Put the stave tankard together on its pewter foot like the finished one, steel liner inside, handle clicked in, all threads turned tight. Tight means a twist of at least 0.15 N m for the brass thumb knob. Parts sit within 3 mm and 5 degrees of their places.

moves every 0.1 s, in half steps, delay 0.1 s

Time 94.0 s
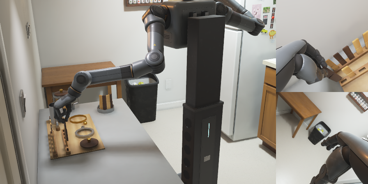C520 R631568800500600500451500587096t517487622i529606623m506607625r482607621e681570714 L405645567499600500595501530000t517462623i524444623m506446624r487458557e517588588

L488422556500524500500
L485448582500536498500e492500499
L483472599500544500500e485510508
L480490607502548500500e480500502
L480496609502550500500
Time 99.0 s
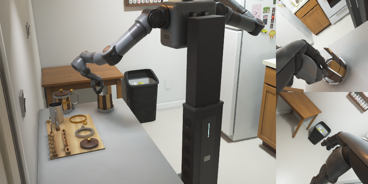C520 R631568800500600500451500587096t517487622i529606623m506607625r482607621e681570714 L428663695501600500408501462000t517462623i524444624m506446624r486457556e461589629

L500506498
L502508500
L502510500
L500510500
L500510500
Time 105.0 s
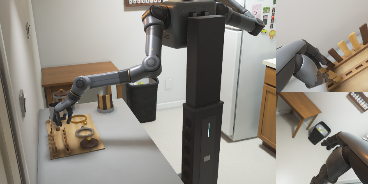C520 R631568800500600500451500587096t517487622i529606623m506607625r482607621e681570714 L401661576500600501595500532020t516471623i525434624m506435624r487460566e512598598

L500500500
hold
L498504500
L498516500
L498528500t500499500i500502500m500502500
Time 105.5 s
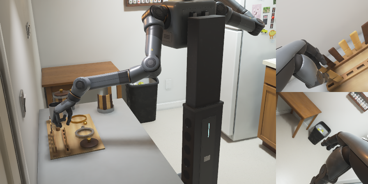C520 R631568800500600500451500587096t517487622i529606623m506607625r482607621e681570714 L401662576500600500595500533020t516471623i525434624m506435624r487460566e512599598

L500532502i500501500m500500501
L500526502t501494499i500503499m500502499r500500499
L502516500t500497500i500503500m500503500r500500501
Lt501497499m500502499r500500499
Lt500502501i500499501m500500501r500500501
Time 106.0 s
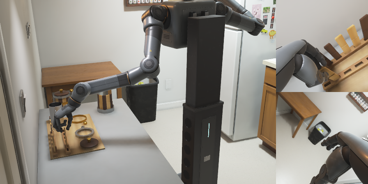C520 R631568800500600500451500587096t517487622i529606623m506607625r482607621e681570714 L401668576500600500595500532013t517467623i525438624m506438624r487460567e511600600

Lt500500501i500499500m500500501
Lt500495499i500502499m500502499r500500499
Lt500497500i500505500m500504500r500501500
Lt500496500i500504500m500505500r500501500
Li500503501r500500501
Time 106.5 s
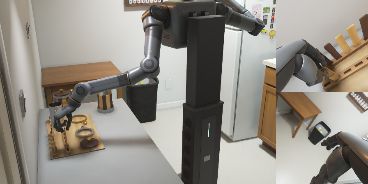C520 R631568800500600500451500587096t517487622i529606623m506607625r482607621e681570714 L401668576500600500595500532009t517465623i525440624m506440624r487460566e511600600

Lt500498500i500505500m500505500
Lt500497500m500505500
Lt500497500i499506500m500505500
Lt500498499i500502499m500501499
Lt501492497i500504498m500503498r500500498
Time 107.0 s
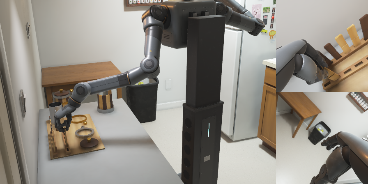C520 R631568800500600500451500587096t517487622i529606623m506607625r482607621e681570714 L401668576500600500595500532002t517464624i524445625m506446625r487460567e511600600

Lt502486495i500506497m500505497r500500497
Lt502485495m500506497
Li499507497r500500497
Li499508497m500507497r500500497
Lr500500497
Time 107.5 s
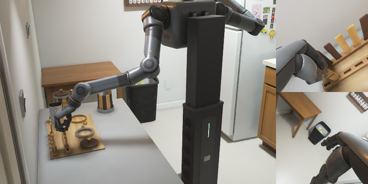C520 R631568800500600500451500587096t517487622i529606623m506607625r482607621e681570714 L401668576500600500595500532000t517462623i524445624m506446624r487460563e511600600

Lr500500497
hold
Lt501486495r500500497
hold
hold
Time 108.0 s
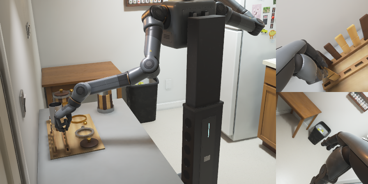C520 R631568800500600500451500587096t517487622i529606623m506607625r482607621e681570714 L401668576500600500595500532000t517462623i524445624m506446624r487460559e511600600

L500478500r500499499
L500454500
L500430502500502500500
L501414506500506500500r500499499
L502404514500512500500
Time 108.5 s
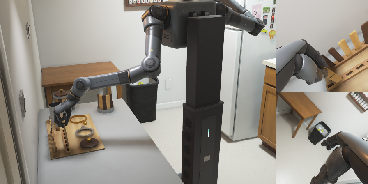C520 R631568800500600500451500587096t517487622i529606623m506607625r482607621e681570714 L401654577499600500595501531000t517462623i524445625m506446624r487459557e514596596

L505406526500520498500
L509420543500536498500
L511440559502550500500
L512468567502556500500
L514490571500558500500e502474480
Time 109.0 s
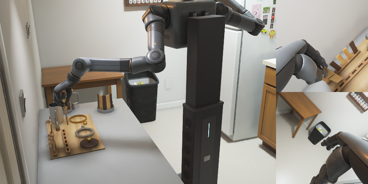C520 R631568800500600500451500587096t517487622i529606623m506607625r482607621e681570714 L404635590499600500600501495000t517462623i524445625m506446624r487458557e518586586

L512500573502560500500e496498496
L512502573502562500500e488502501
L512502573502562500500e481490494
L512500571500560500500e475484491
L512500571502560500500
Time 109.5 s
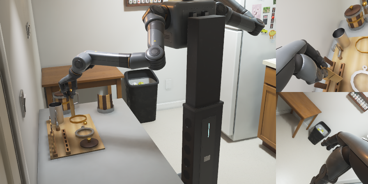C520 R631568800500600500451500587096t517487622i529606623m506607625r482607621e681570714 L407635608499600500584501446000t517462623i524445625m506446624r487458557e515583585

L514502573502560500500
L514502573502560500500
L512500571502560498500
L510500571500558498500
L512500571500558500500
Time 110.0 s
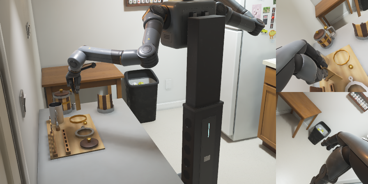C520 R631568800500600500451500587096t517487622i529606623m506607625r482607621e681570714 L411635628500600501541501409000t517462623i524445625m506446624r487458557e503581585

L514500571502560500500
L512498571502560500500
L512500571500558500500
L512500573500558500500
L512500571502560498500
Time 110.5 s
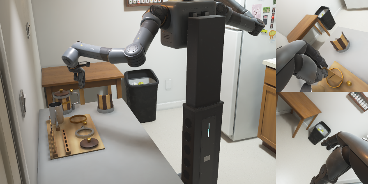C520 R631568800500600500451500587096t517487622i529606623m506607625r482607621e681570714 L415635650500600501480501402000t517462623i524445625m506446624r487458557e487581591

L512500571502560498500
L512500571500558500500
L514498573500558500500e434484544
L514498573500558500500e433482550
L512500571500558500500e438490559
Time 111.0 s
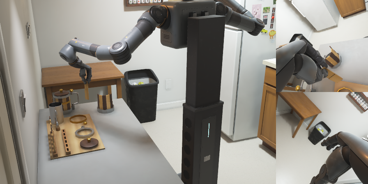C520 R631568800500600500451500587096t517487622i529606623m506607625r482607621e681570714 L419635670501600501430501429000t517462623i524445625m506446624r487458557e469578603

L512500571502558498500
L512498571502560498500
L512498573502560500500
L514502573500558500500e454486578
L514508571500556500500e454474578
